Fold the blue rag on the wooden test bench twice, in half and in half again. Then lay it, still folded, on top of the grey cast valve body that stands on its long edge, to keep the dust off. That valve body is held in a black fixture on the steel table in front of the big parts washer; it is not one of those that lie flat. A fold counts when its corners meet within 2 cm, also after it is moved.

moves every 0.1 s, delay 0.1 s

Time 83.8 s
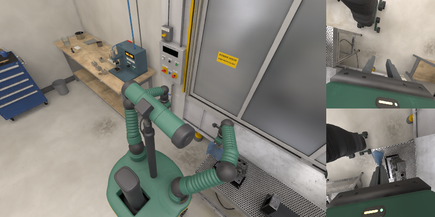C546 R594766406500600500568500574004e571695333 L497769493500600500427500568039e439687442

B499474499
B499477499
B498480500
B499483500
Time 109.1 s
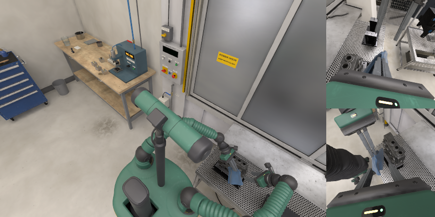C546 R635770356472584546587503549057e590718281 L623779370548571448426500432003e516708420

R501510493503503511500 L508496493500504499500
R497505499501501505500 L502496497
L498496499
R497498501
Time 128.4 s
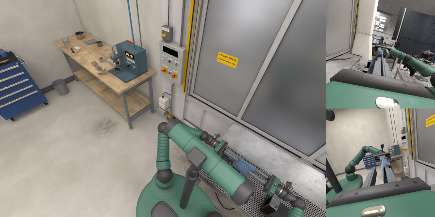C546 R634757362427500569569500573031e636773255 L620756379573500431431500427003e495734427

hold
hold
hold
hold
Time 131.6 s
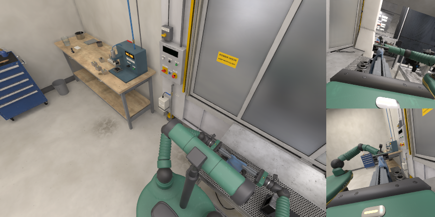C546 R638785384427501569568506573003e643785271 L623784398573501431431493428003e501751436

R519502520479501517500 L519502520484499520500
R519503520476502519500 L519503520481498524500
R517505519474502521500 L518505519478498526500
R516508518472502523500 L516509518476497528500
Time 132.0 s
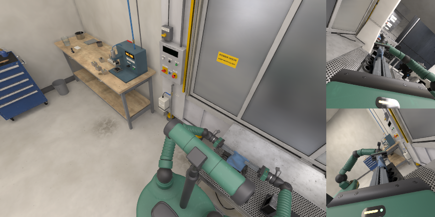C546 R647787392427505569563545563003e646779284 L631787407572505431440455434003e512750434

R515511517471503524500 L515511516476497529500
R512513514472504523500 L513513513476496528500
R509513511473504522500 L510513511477496527500
R507512508476503520500 L507512509479496524500
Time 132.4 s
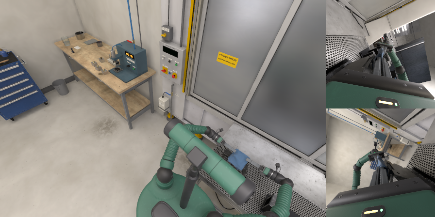C546 R653793399428510568543584533003e647775297 L637792414572510431469416456003e522752431

R505511507479503518500 L505511506483497520500
R503509505484503513500 L504509504487497515500
R501506503490502509500 L502506503490498510500
R499503501494501506500 L500503501494499506500
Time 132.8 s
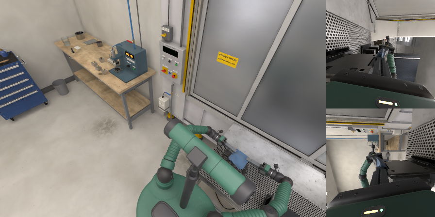C546 R656797402428512568522597506003e646776304 L640797417572512432495403477003e527755430

R498501501 L499501501497499503500
hold
R499498500500500500500
hold
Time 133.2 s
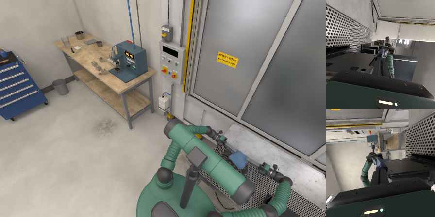C546 R656798402428512568519598502003e646776306 L640798417572512432499402481003e528756430

hold
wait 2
R496498497 L497498497
R494497496e501502492 L495497496
R494496495 L494496495
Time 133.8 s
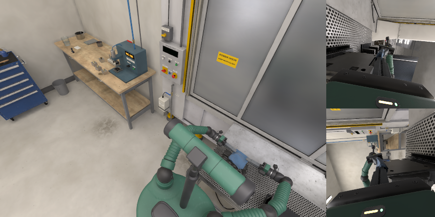C546 R656798402428512568518598502003e646776305 L640798417572512432499402481003e528755430

R494497495 L494497496
L496498497
hold
hold
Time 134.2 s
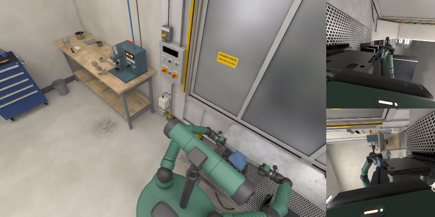C546 R654798400428512568518598502003e646776302 L639798415572512432499402481003e526753430

L498498500500500500510
L498496499
hold
L499496500
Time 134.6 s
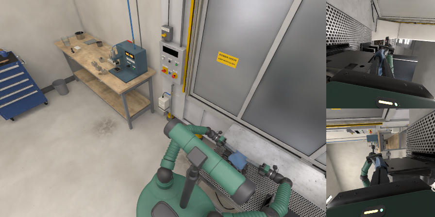C546 R655798400428512568518598502003e646776302 L639797415572512432499402481013e526753430

L498496501
L496497502
L493497504
L491497507
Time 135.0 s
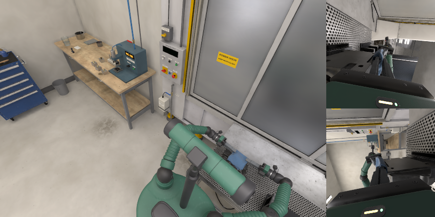C546 R655798400428512568518598502003e646776302 L638796416572512432499402481013e526753430

L489497509
R498498500 L488497510
L485496510
L481496508
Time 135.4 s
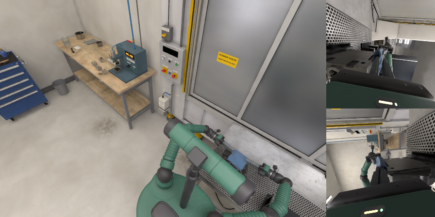C546 R655798400428512568518598502003e646776302 L635796419572512432499402481013e523752431

L479496502e490491500
L479496497
L486497496
hold
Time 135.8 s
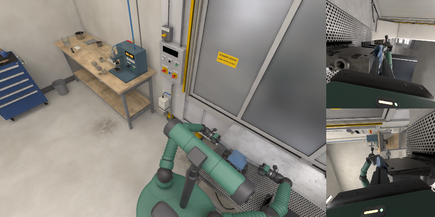C546 R654798401428512568518598502003e646776302 L627795420573512432499402481013e518748431

hold
hold
hold
hold
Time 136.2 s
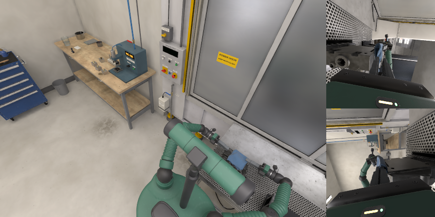C546 R654798401428512568518598502003e646776302 L626795420572512432499402481013e517747431

hold
L499499499
hold
L499498499
hold
L498498498500500500515
L493499493498500501500
L487500487497500503500
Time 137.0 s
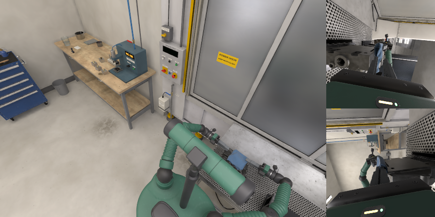C546 R654798401428512568518598502003e646776302 L625795419572512432499402482027e517747431

L482501482496500504500
L480501478496499504500
L482502477495499505500
L487503477495500505500
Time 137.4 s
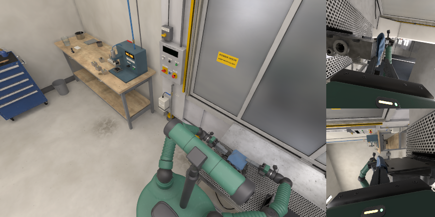C546 R654798400428512568518598502003e646776302 L619796411573512432505401488028e512742430

L495502479497500503500
L501501482
L506500485
L508499487
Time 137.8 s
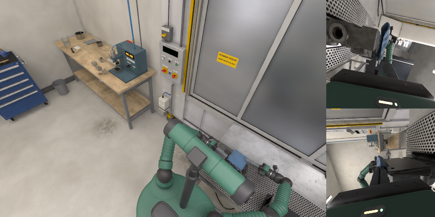C546 R654798401428512568518598502003e646776302 L618797403572512432509401492028e510740429

L508499490
L506499493
hold
L500498499
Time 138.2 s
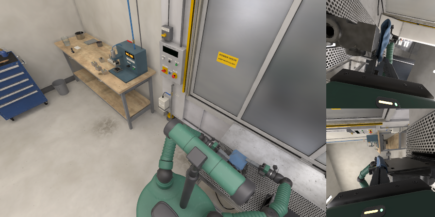C546 R654798400428512568518598502003e646776302 L621797399572512432509401492028e513740429

hold
hold
L498500499500500500472
L498501499
L499501500
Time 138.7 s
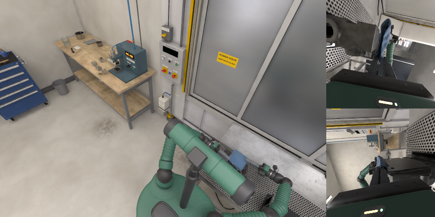C546 R654798400428512568518598502003e646776302 L621798399572512432509401492012e513740429

L499501500
L499501500
L498501500
hold
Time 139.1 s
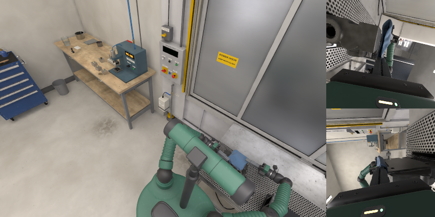C546 R654798400428512568518598502003e646776302 L622799399572512432509401492002e513741429

L499500500
L499500500
hold
hold
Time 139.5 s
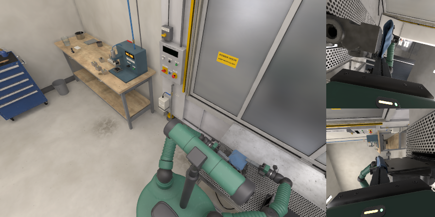C546 R654798400428512568518598502003e646776302 L622799399572512432509401492002e513741429

hold
R498498499500500500510
hold
R499497500
hold
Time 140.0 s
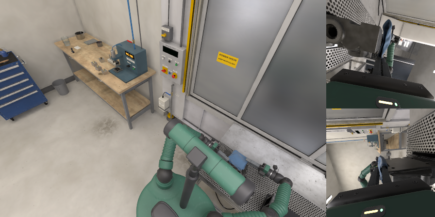C546 R654797400428512568518598502012e646776302 L621799399572512432509401492002e513741429

hold
hold
R499498499
R500498498
R502498496
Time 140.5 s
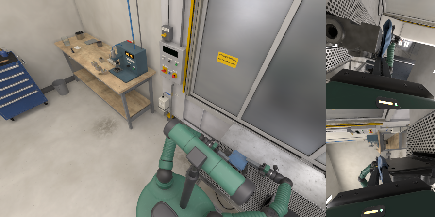C546 R655797400428512568518598502013e646776302 L621799399572512432509401492002e513741429

R504498494 L499499499
R506497492
R508496490
R509495488
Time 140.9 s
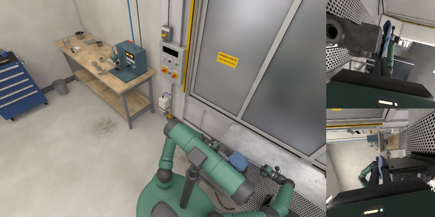C546 R658797398428512568518598502013e646776302 L622799399572512432509401492002e513741429

R509494486
R507491484
R504487484
R501485485
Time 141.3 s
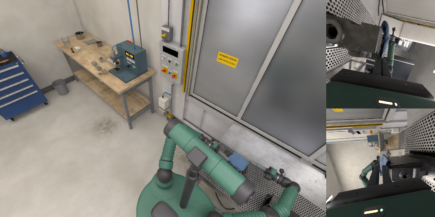C546 R662794392428512568518598502013e646776302 L622799399572512432509401492002e513741429

R498486488
R497490493
hold
hold
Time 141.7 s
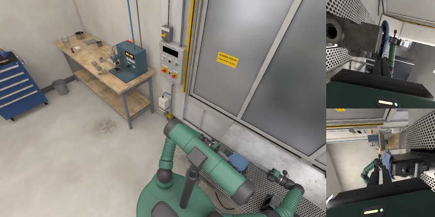C546 R662790388428512568518598502013e646773298 L622799399572512432509401492002e513741429

R498498500
hold
R493499494499500500531
R485502486498501502500
R478506478497501504500
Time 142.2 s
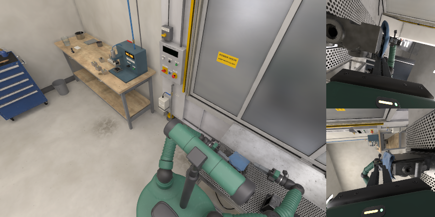C546 R662790387428512568518598502021e646772296 L622799399572512432509401492002e513741429

R472511474497501505500
R468515474496500506500
R465519477496500507500
R464520486498500506500
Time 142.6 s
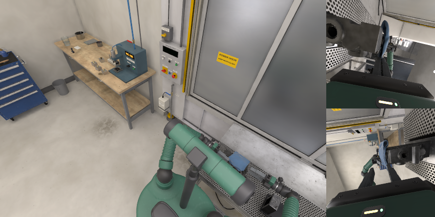C546 R651795377428510569511599497044e644770278 L622799399572512432509401492002e513741429

R464518496e494511479
R466513506500500501500e497508489
R470507515
R478503519500500500500
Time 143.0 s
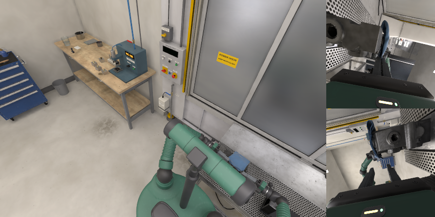C546 R637803374428507569505600495044e642772268 L622799399572512432509401492002e513741429

R487500520
R495499517
R501498512
R503498507
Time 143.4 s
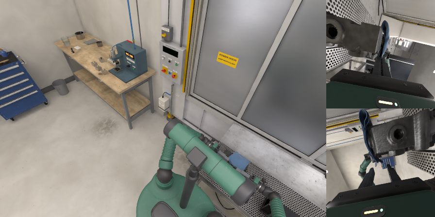C546 R631804382428507569505600495044e643773271 L622799399572512432509401492002e513741429

R502498504
R500497501
R498494499
R497491498
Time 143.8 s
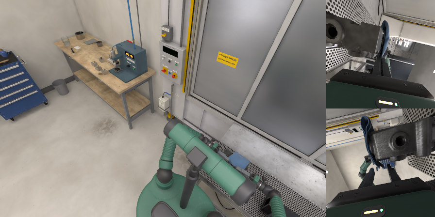C546 R632804384428507569505600495044e644773273 L622799399572512432509401492002e513741429

R496490497
R497491498
R498491499
R500490501
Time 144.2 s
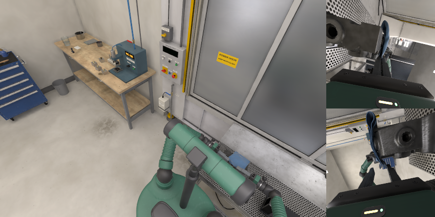C546 R631801383428507569505600495044e643771272 L622799399572512432509401492002e513741429

R502491503
R503493504
R503495505
R502497504
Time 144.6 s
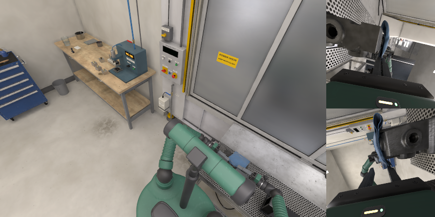C546 R633798384428507569505600495044e643770273 L622799399572512432509401492002e513741429

R500498502
hold
hold
R499498501496500505500
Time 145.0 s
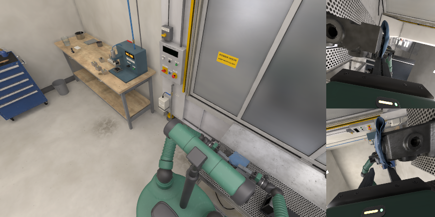C546 R633797385428507569505600495044e644770274 L622799399572512432509401492002e513741429

R500498503491501511500
R501498504486501516500
R502498504482501519500
R502498504481501520500
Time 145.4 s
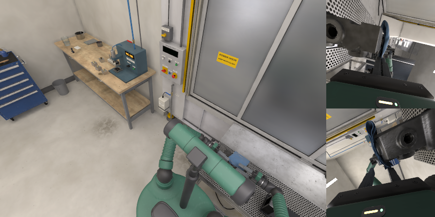C546 R634797387427505568488597479044e644768277 L622799399572512432509401492002e513741429

R503498504481502520500
R503499505481502520500
R504500505481501520500e502499512
R503501505484501517500
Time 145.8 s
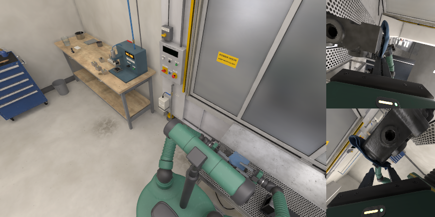C546 R636797389427504569461579454044e644765281 L622799399572512432509401492002e513741429

R502500503488501513500
R500499502493500507500
hold
hold
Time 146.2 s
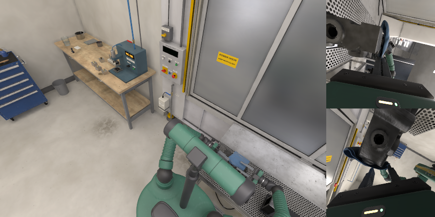C546 R637798390427503568449564442044e645764285 L622799399572512432509401492002e513741429

hold
R496502497500501500460
R494504494500501500460
R493505493500500500460
R494504495
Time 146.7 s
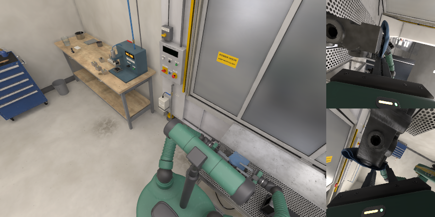C546 R636799389428503569449564443026e645764283 L622799399572512432509401492002e513741429

R495503496
R496503497
R496502497500500499500
R497501497
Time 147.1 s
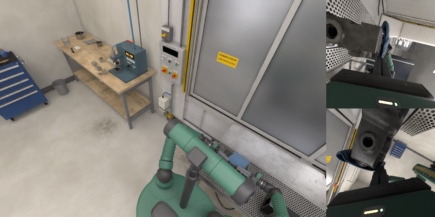C546 R635801387427503569449564443002e644765282 L622799399572512432509401492002e513741429

R497500498
hold
hold
hold
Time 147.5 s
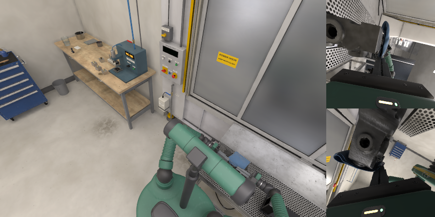C546 R634802386427504569449564443002e644765281 L622799399572512432509401492002e513741429

R498496499508499492500 L498497500
R497494498517499483500 L499496500
R497493497522499478500 L499494499
R498493497524499476500 L499493499
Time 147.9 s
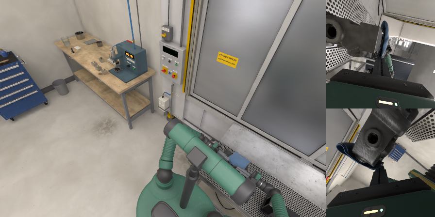C546 R634801386427504569461580454002e644766279 L622799399572512432509401492002e513741429

R499492498526499475500 L499492500
R499491498527498474500 L500491501
R500492498527498473500 L501492501
R502493499526499473500e500517495 L502493501
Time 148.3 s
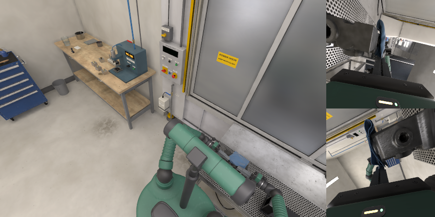C546 R634798385427503568495599490002e644770275 L622796399572512432509401492002e513739428

R503495500526499474500 L503494501
R504496501525499475500 L504495502
R504499502523499477500 L503497502
R504501502520499480500 L503499503
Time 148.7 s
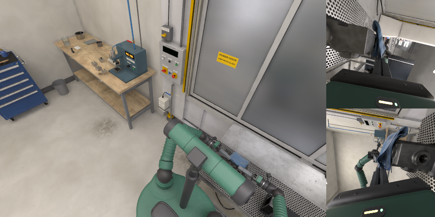C546 R636797385428504569531591527002e644777274 L624794400572512432509401491002e514739428

R502501502516499484500
R501500502512500488500 L500499501
R500499501506500494500
R499499500502500498500 L499499500
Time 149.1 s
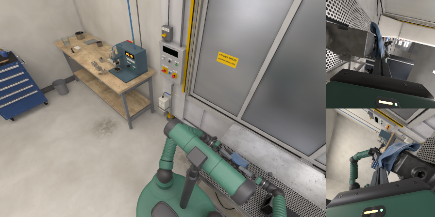C546 R637798386428503569548575546002e644782274 L625794401572512432509401492002e515740428

hold
hold
hold
hold
R498492499492500508500 L498493500499500501500
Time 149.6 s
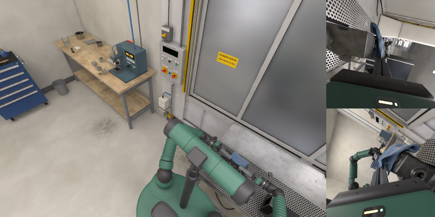C546 R637798386428503569548574547002e644783275 L625795401572512432509401492002e515740428

R498485499483501516500 L498488500497500502500
R497478499478501521500 L498482500496499504500
R497473499478501522500 L498477500495499504500
R497469499478501522500 L498473499495499505500
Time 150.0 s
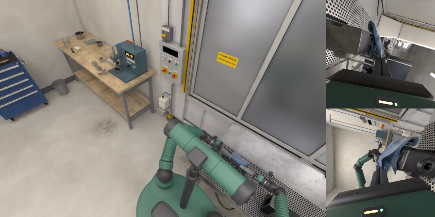C546 R637791386428504569529592525002e644776274 L625789401572512432513401496002e514737427

R498466499479501522500 L498471500495499505500
R498464500481501520500e497474504 L499468500495499504500
R498463500483501518500e497478504 L499467500495499504500
R499465500486501515500e496478504 L498468500495499505500
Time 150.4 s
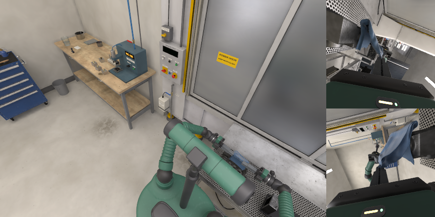C546 R637778386427504569500600495002e643763275 L625777401572512432520402504002e513730422

R499468500489500511500e496480505 L498471500495500504500
R498474500493500507500 L498476500496500503500
R499480501496500505500 L499481500497500502500
R499487500 L499487500
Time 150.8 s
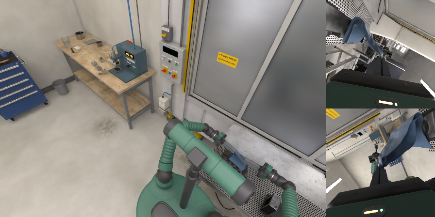C546 R637766386427504569486597480002e641754276 L625767401572513432526404510002e512724417

R498492500 L499492500
L498495500
hold
R499498500
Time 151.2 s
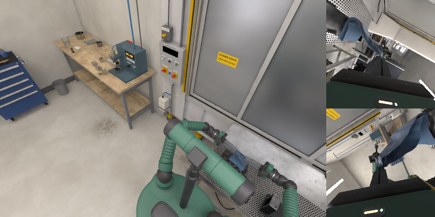C546 R637763386427503568485597479002e640752276 L625764401572512432526404510002e512723416

hold
hold
hold
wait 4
R499496501495501505500 L500497501495499505500
